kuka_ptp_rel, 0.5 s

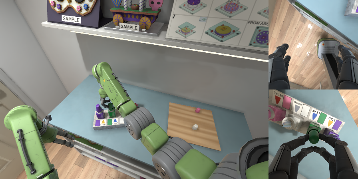R joints -26 42 28 40 125 141 41, 606 62 165, 1 0 -100, -35 94 0, 19, tips 18 -15 146, 18 20 146, -18 5 142, -18 -5 142. L joints 24 -37 90 65 75 -165 142, 395 335 150, 0 0 -100, 0 -100 0, 126, tips 18 74 147, 18 -74 147, -18 -74 147, -18 74 147. Torso joints 780. Base. Head -10 45. Camera 114 -12 759, 70 -12 -71, -17 -98 0

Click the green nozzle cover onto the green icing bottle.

R: PTP_REL {A1 0.03, A2 0.10, A3 -1.60, A4 0.57, A5 1.30, A6 -1.76, A7 1.27}
R: GRIP(4.6)
L: PTP_REL {A1 -0.01, A2 0.20, A3 -0.10, A4 -0.13, A5 -0.03, A6 0.02, A7 -0.01}
